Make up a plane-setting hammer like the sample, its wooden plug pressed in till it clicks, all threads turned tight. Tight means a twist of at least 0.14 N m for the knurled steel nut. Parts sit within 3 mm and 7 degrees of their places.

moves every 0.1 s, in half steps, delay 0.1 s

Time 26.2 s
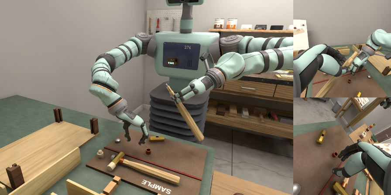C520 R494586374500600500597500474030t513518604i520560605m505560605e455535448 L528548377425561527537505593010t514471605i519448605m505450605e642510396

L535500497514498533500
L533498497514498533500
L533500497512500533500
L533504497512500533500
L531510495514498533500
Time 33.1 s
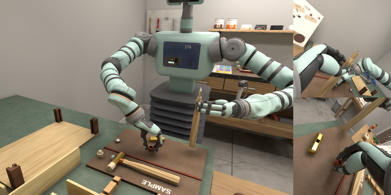C520 R508591373500600499597500474011t511526605i520551605m505550606e462539446 L545553375405500532532505594010t514471605i519448605m505450605e657548419

R520408506e488446487 L501498504497500500500
R530402505 L501498504494500500500
R534400504501502499500
R534400504 L500496503497500500500
R535402506500502500500 L498498504497500500500
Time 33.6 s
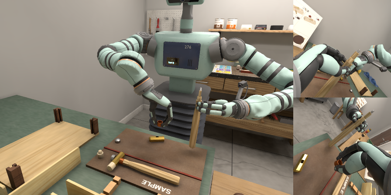C520 R515566373500600499596500473011t511526605i520551605m505550606e459525443 L545553375405501532532508594010t514471605i519448605m505450605e657549419

R535400506500502500500 L498498504497500500500
R537400507
R538404506500502500500 L500496503499500501500
R542410504500504500500e530440491
R548420505
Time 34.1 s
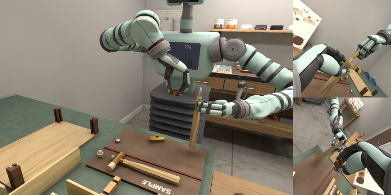C520 R526539374499600499596500471011t511526605i520551605m505550606e464509440 L545553375405501532532510594010t514471605i519448605m505450605e657550419

R561446506500504500500
R568474508500506500500
R559498508500506500500
R542514504
R520518504499502499500
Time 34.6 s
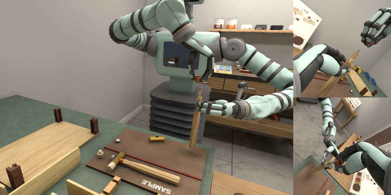C520 R542531375499600500594501467011t511526605i520551605m505550606e474500437 L546553375405501532532510594010t514471605i519448605m505450605e657550419

R504514504
hold
hold
hold
hold
R500502506496500498500
